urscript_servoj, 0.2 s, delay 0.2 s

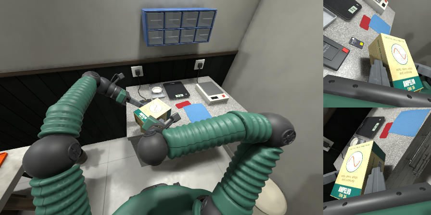R joints 53 43 130 127 100 -101 -45, 415 -93 907, 73 -25 -63, -58 -72 -39, 0. L joints 1 34 6 60 47 93 -69, 532 -27 909, -17 -75 -64, -92 -12 38, 0. Torso joints 327. Base. Head -14 45. Camera 111 -21 1317, 68 -17 -71, -24 -97 0
servoj([0.9249, 0.7542, 2.2758, 2.2163, 1.7424, -1.7582, -0.7796]) # right
rq_move(255) # right
servoj([0.0104, 0.5969, 0.1099, 1.0531, 0.8117, 1.6257, -1.2010]) # left
rq_move(255) # left
set_torso([0.327])
set_base([0.000, 0.000, 0.0000])
set_head([-0.2425, 0.7864])

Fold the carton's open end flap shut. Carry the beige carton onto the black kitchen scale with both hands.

servoj([0.9236, 0.7553, 2.2713, 2.2165, 1.7317, -1.7493, -0.7807]) # right
rq_move(254) # right
servoj([0.0087, 0.5964, 0.1141, 1.0583, 0.8155, 1.6305, -1.2030]) # left
set_base([0.042, -0.072, 0.0000])
